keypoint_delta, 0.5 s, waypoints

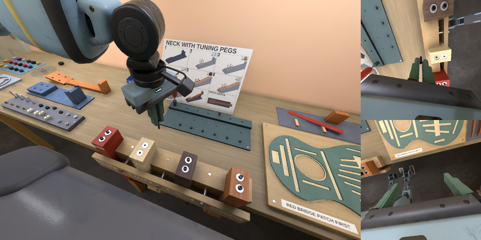R 404 146 -38, 0 100 0, 94 0 -34, 110. L -63 265 242, -1 100 0, -69 0 -73, 9. Base. Head 20 48. Camera 448, 0 74 67, 100 0 0

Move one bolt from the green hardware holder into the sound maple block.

R500500500 L460511462509499502491499496 B500500500 E500500
